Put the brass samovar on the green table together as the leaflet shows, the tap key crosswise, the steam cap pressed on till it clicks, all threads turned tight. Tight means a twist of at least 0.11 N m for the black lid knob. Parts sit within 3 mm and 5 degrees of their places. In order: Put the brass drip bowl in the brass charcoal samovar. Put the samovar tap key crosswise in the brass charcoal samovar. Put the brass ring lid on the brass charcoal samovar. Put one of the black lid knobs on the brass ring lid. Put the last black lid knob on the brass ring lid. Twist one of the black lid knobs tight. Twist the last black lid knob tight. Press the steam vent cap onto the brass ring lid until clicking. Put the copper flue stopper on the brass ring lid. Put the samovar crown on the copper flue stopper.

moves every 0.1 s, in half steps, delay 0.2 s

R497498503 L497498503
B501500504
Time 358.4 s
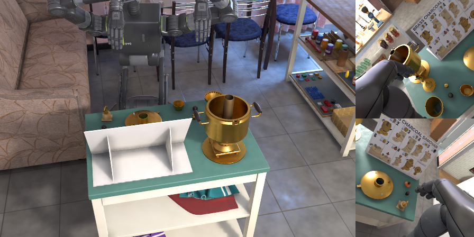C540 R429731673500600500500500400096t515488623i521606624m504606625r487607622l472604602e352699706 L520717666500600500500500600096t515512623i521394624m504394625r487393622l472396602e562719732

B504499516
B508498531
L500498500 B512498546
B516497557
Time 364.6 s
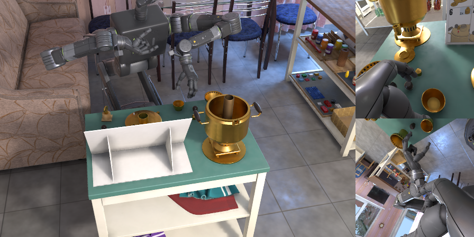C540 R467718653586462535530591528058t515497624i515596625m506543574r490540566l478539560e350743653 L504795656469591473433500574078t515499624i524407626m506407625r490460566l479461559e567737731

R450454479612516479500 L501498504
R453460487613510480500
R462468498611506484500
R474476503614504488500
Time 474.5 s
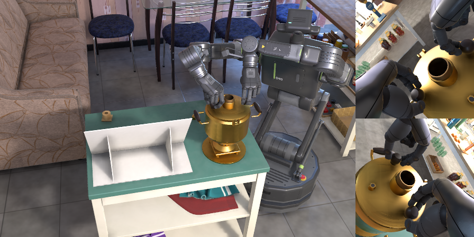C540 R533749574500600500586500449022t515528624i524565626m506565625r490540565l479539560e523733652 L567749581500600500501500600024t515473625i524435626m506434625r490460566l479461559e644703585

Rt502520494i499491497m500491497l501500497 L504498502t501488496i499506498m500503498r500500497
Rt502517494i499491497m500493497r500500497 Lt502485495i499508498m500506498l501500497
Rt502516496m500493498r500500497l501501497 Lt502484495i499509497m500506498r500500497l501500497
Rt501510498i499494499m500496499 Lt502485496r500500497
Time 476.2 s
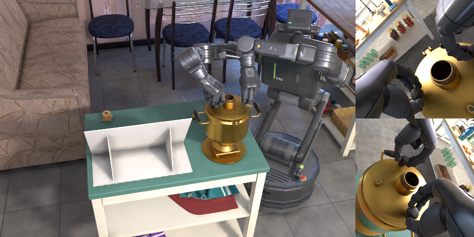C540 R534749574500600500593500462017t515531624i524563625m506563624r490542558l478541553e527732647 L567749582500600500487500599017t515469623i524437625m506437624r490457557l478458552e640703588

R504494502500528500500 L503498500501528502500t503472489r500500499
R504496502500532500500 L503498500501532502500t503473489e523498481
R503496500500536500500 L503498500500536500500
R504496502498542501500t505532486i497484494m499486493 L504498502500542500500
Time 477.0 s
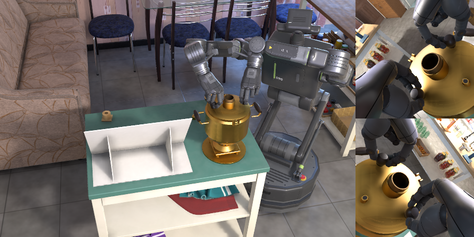C540 R534749575499600500565501424017t514531624i524562625m506563625r490543556l478541551e519733660 L567749582501600500533500594017t516469624i523437625m505437624r490457556l478459551e650704579

R501496502499550498500t508535484i497483493m500484492 L503498500500550500500
R503496500500542500500t509536483i497483493m499483492 L503498500500540500500i498516494
R503496500500530500500t510535484 L503498500500526500500
R501498502500494500500t512535484 L503498500500494500500t502471488m501512495
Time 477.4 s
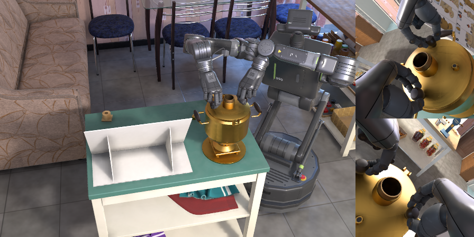C540 R534749574500600500538500408016t511531624i524561625m506564625r489543556l478541551e516731667 L567749582500600500562500579017t516469624i523437625m505437624r490457556l478459551e657708573

hold
Lt502471488
hold
hold
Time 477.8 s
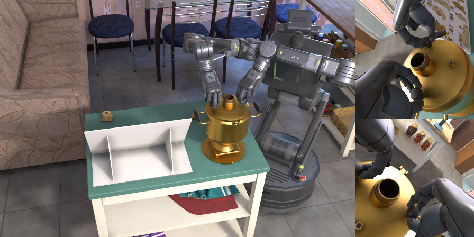C540 R534749575500600500530500404015t511531624i525561625m504563624r489543556l478541551e516731668 L567749582501600500569500573017t515469624i524437625m506437624r490457556l478459551e658709572

R503496500500500500500t508525490i497488495m501489495 L503498500500502500500t502473489i497515495
Rt502508498i499496499m501497499 L503498500500508500500
Rt500499500i500501500m500501500 L503498500500516500500
Rt500499500i500501500 L503498500500526500500
Rt500499500i500502500m499501500 L503498500500536500500
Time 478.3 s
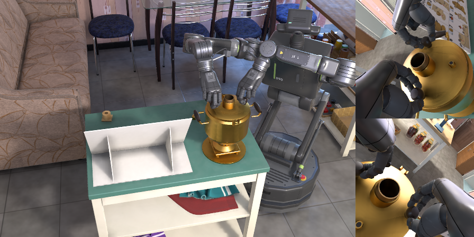C540 R534749575500600500531500405016t512531624i525562625m504563624r489543556l478541551e516731668 L567749582501600500569500572017t515469624i524438625m506437624r490457556l478459551e658709571

R504498502t500498500i500502500m500502500 L503498500500544500500
Rt501493500i500506500m500507500r500499502l500500501 L503498500501548502500e517530476
Rt503491500i499507500m501509500r500500504 L501498502501550502500t503471488i497516494m499513494
Rt503495500m502506500r500499503l501498505 L501498502500550500500t503467485i497518493m499514493
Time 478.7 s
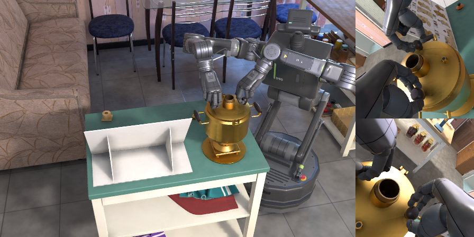C540 R534749574500600500531500405021t511529624i525565625m504565625r489543556l478541551e516731668 L567749582501600499583500556017t515469624i524437625m506437624r490457556l478459551e661713567

Rm502501500r500498506l501499503 L503498503500552500500t502463482i497520491m499516492
Rl501498504 L503498503500550500500t501462481i497521491
Rr500501503l501498503 L503498500500538500500e501522489
Rr500500502l501499503 L501498502500524500500t499463481
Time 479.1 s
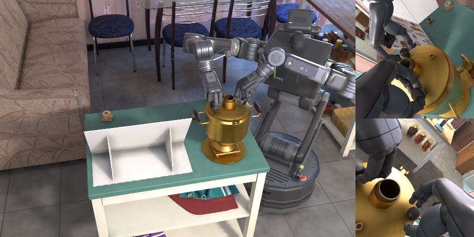C540 R534749575500600500531500405036t514521624i524572625m506573625r490541561l478540555e516731668 L567749582501600499598500519016t518469624i524437625m505439624r490457556l478459551e664720563

Rr500500502 L501498502500518500500
R503496500 L503498503500518500500
Rr500500501l500501501 L503498503500518500500
L501498502500518500500t497464482
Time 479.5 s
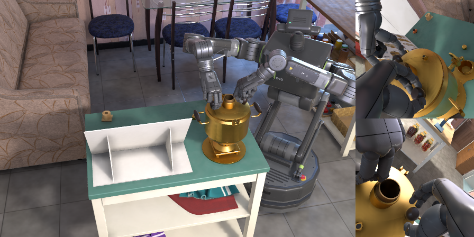C540 R534749575500600500530500405035t514521624i524572625m506572625r490540565l479539558e516731668 L567749582500600499600500499015t520468623i524437625m504439623r490457556l478459551e663723562

Rl500500501 L503498500500498500500
Lt495464482m501514493
hold
hold
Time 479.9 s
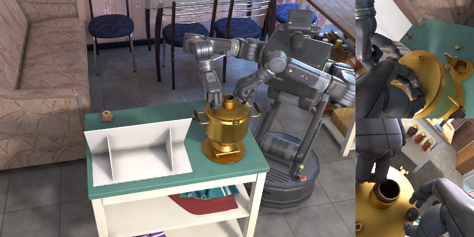C540 R534749574500600500530500405035t514521624i524572625m506572625r490540566l479539559e516731668 L567749582500600499599500489015t520468623i524437625m504440623r490457556l478459551e663725561

hold
Lt498471488i496517494m500512495
Lt497488496i499507498m500505498
Lt500501500i501500500m500499500
Lt500501500i501499500
Lt500501500i500498500m500498500
L503498503t499501500i499498500m500497500
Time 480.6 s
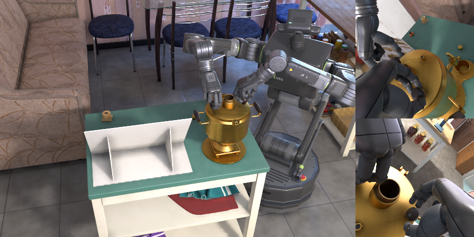C540 R534749574500600500530500405035t514521624i524572625m506572625r490540566l478539560e516731668 L567749582500600499600500494018t520470624i525436625m505438624r490457556l478459551e663725561

Lt499505500i500495500m500494500r500500501l500500501
Lt497509500i499493500m501489501r500502504
Lt497507501i499495500m502487502r500501503l501502505
Lt497503501m502486502r500502506l501501503
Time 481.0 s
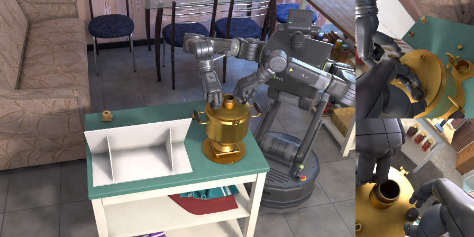C540 R534749574500600500531500405035t514521624i524572625m506572625r490540566l478539560e516731668 L567749582500600499600500494025t519474624i525431626m505436623r490457556l478459552e663725561

R500496503 L499496498m502488501l501502504
R499472506 L499478498t499500500m501488501r500500504l501502503
R496446514 L503456497r500500502
R489450547500508500500 L526448484m499491502r500500502l500500502
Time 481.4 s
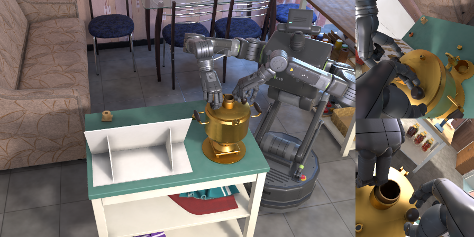C540 R534749575500600500531500405035t514521624i524572625m506572625r490540566l478539560e516731668 L568749582500600499600500493036t516479625i524428626m507428624r490460563l479461556e663725561

R480478583500518500500 L555454466t499500500m499496501r500500502
R475506603500522500500 L574470455m499507500e564498487
R475526603500522500500 L581484454m499509499l500499501
R475546595500522500500e481534603 L585494449m500508499
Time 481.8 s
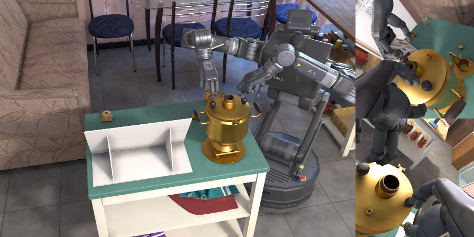C540 R530742586500600500523499403035t514521624i524572625m506572625r490540566l478539560e515729675 L574740577500600499600500493041t515479625i524428626m507418626r490460565l479461559e667722561

R477560586500522500500e488536600 L582500449
R481572578503522500500 L571500455
R482580574503522500500 L559500465
R485586564500522500500 L535500482
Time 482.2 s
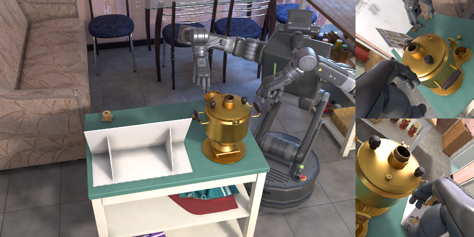C540 R525752605500600499507499400035t514521624i524572625m506572625r490540566l478539560e510736697 L591739566500600499600500494037t515479625i524428626m507427625r490459566l478461560e682725558

R484590559500522500500
R484590557502522499500
R485594558502522499500 L500498500
R489592556500522500500
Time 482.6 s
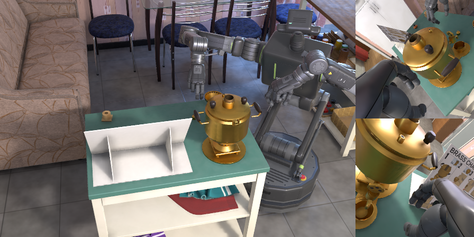C540 R522768617500600499493499400035t514521624i524572625m506572625r490540566l478539560e512745715 L597739563500600499600500493037t515479625i524428626m507428625r490459566l478461560e689727557

R489592553501522502500
R492584540501518502500
R494572528500514500500
R499542514500508500500
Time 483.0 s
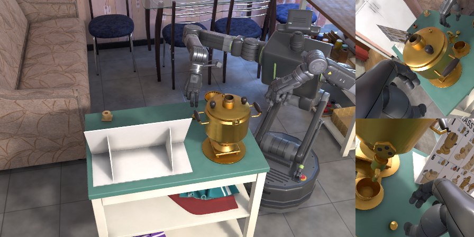C540 R518791630500600500475500403035t514521624i524572625m506572625r490540566l478539560e517752730 L596739563501600499600499493037t515479625i524428626m507428625r490459566l478461560e688727557

R501514504
hold
R503498500
hold
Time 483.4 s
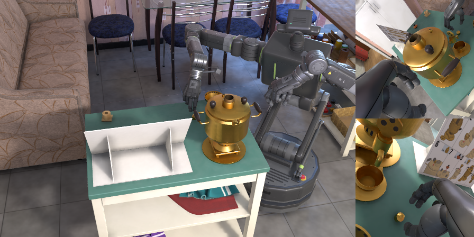C540 R518799632500600500470500405035t514521624i524572625m506572625r490540566l478539560e519754734 L596739563501600499600499493037t515479625i524428626m507428625r490459566l478461560e688727557

hold
R500498500
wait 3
R503518500
R503536500500502500500
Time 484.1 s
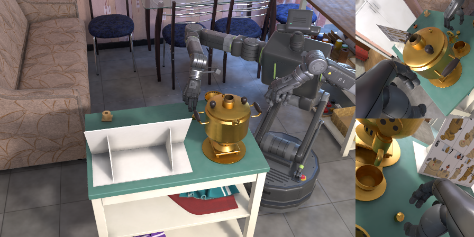C540 R518799632500600500470500405035t514521624i524572625m506572625r490540566l478539560e519754734 L596739563501600499600499493037t515479625i524428626m507428625r490459566l478461560e688727557

R504548502
R503548500t501502500i500497500m500498500
R503542500t501504500i500495500m500496500
R503528500
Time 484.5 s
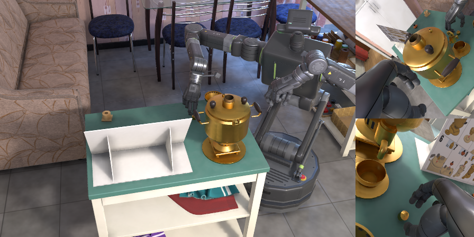C540 R518805632500600500469500405035t514521624i524572625m506572625r490540566l478539560e519754734 L596739563501600499600499493037t515479625i524428626m507428625r490459566l478461560e688727557

R503514500t500503500i500495500m500496500
Rt500503500i500495500m500496500
Rt500503500i500495500m500496500
Rt500503500i500495500m500496500
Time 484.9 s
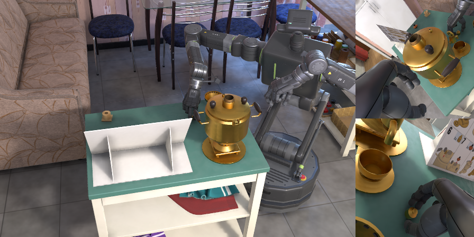C540 R518813632500600500469500405027t515525624i524567625m506568625r490540566l478539560e519755734 L596739563501600499600499493037t515479625i524428626m507428625r490459566l478461560e688727557

Rt500503500i500495500m500496500
Rt500503500i500495500m500496500
Rt500504500i500494500m500496500
Rt500499500i499500499m500496500
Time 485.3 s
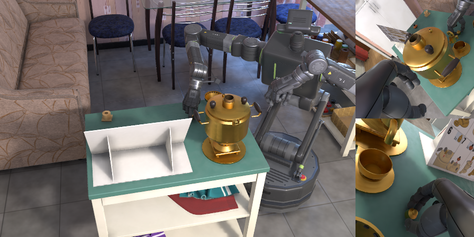C540 R518813632500600500469500405018t515529624i524560626m506563625r490540566l478539560e519755734 L596739563501600499600499493037t515479625i524428626m507428625r490459566l478461560e688727557

Rt500501500i499498499m501500500
Rt501508498i499496499m500498499r500500499l500500499
Rt501515496i499492498m500496498r500500497l501500497
Rt501513497i499493498
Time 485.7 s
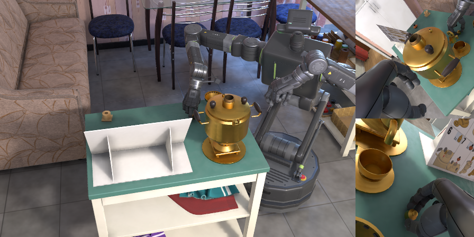C540 R518812632500600500469500405016t515528624i524558625m506559625r490540566l478539560e519755734 L596739563501600499600499493037t515479625i524428626m507428625r490459566l478461560e688727557

R503492500t501512497i498492498m500494498r500500497l501501497
R504470499t501512497r500500497l501501497
R506442495i498492497
R513416487500504500500t502513496r500500497l500500498
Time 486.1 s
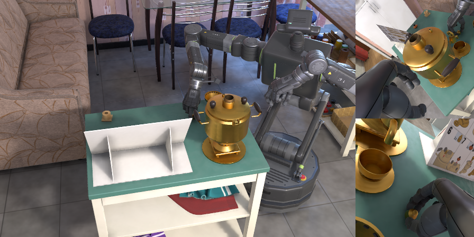C540 R518813632500600500469500405013t515531624i524557626m506560625r490540563l479539557e519755734 L596739563501600499600499493037t515479625i524428626m507428625r490459566l478461560e688727557

R521400478500508500500l500500498
R526392471500510500500t502515496m499494497r500501497l500500498e476478455
R528392467500510500500t502516495i498492497m499493497l500501498e475470443
R528392467501508502500t502517495i498491497r500501498e475462438
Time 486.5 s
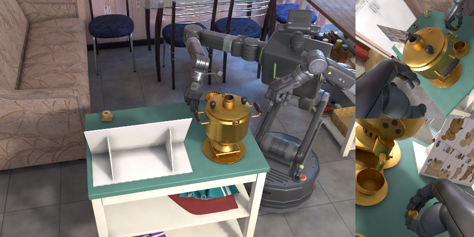C540 R520797630500600500467500406012t515531624i524557626m506559625r490540559l479540554e517753731 L596739563501600499600499493037t515479625i524428626m507428625r490459566l478461560e688727557

R529394466501508502500m500493497r500501498l500501499e479462430
R531394465500510500500l500501499e482456427
R532396464500510500500r500501499
R534396459500510500500 L504498502
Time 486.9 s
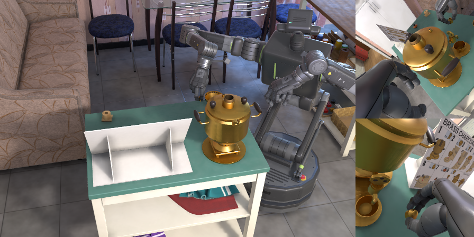C540 R525775623500600500461500408012t515531624i524557626m506559625r490541557l478541552e513746719 L596740563501600499600499493037t515479625i524428626m507428625r490459566l478461560e688727557

R537402454500510500500
R545412445500510500500
R554422436500508500500e516432409
R560442428500508500500
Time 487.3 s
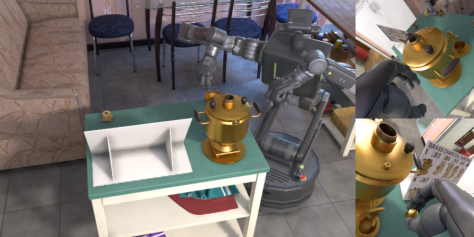C540 R531757616500600500455500411012t515531624i524557626m506559625r490542556l478542551e511736702 L596739563501600499600499493037t515479625i524428626m507428625r490459566l478461560e689727557

R562464427498510501500
R550496441498508501500
R531518462
R513518484500502500500
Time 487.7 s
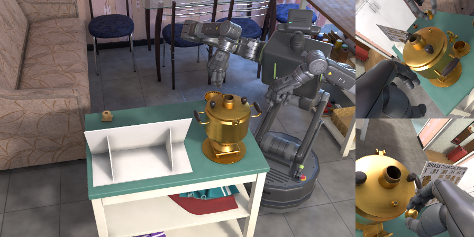C540 R542742601500600500449500414012t515531624i524557626m506559625r490542556l478542551e515723682 L596739563501600499600499493037t515479625i524428626m507428625r490459566l478461560e689727557

hold
hold
R501498502
hold
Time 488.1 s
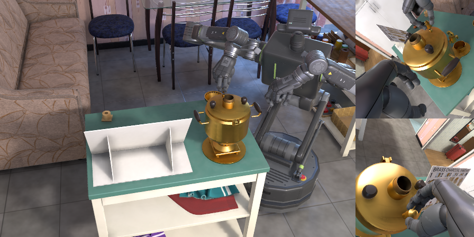C540 R547745594500600500446500416012t515531624i524557626m506559625r490542556l478542551e517722676 L596739563501600499600499493037t515479625i524428626m507428625r490459566l478461560e689727557

R502502499
R500506497500500497500
R499508498
R499510498
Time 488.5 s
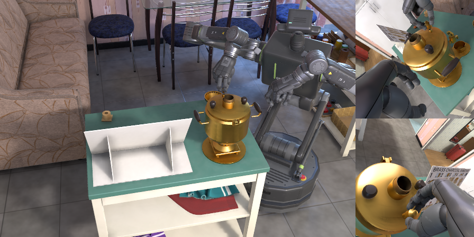C540 R547745594500600500446500416012t515531624i524557626m506559625r490542556l478542551e517722676 L596739563500600499600499493037t515479625i524428626m507428625r490459566l478461560e689727557

R500510500
R501510502
R503508503
R501508502
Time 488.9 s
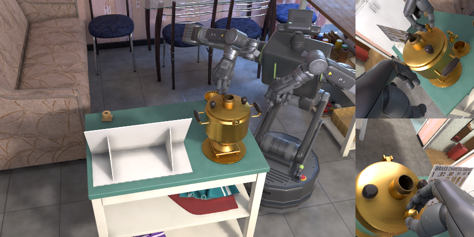C540 R547748593501600500446501416012t515531624i524557626m506559625r490542556l478542551e516724676 L596739563500600499600499493037t515479625i524428626m507428625r490459566l478461560e689727557

R501510502
hold
hold
R501498502
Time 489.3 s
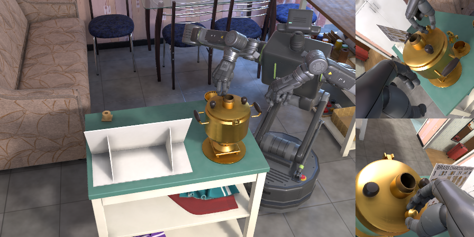C540 R547750593501600500446501416012t515531624i524557626m506559625r490542556l478542551e516725676 L596739563500600499600499493037t515479625i524428626m507428625r490459566l478461560e689727557

hold
Rt502518494m500492496r499501500
Rt503524491i498488495m500489495
R500500500i497487495
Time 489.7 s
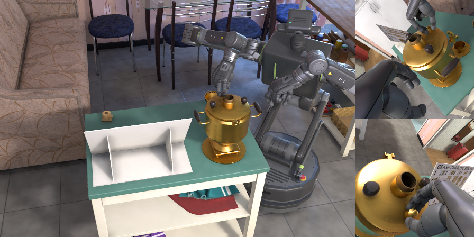C540 R547750593501600500446501416012t515531624i524557626m506559625r490542556l478542551e516725676 L596739563500600499600499493037t515479625i524428626m507428625r490459566l478461560e689727557

R500502500t502523492i497488496
R501506502t502518494i498491497m499492496
R501510502t502521493i498489496m499490496
R501514502t503523491i497488495m499489495
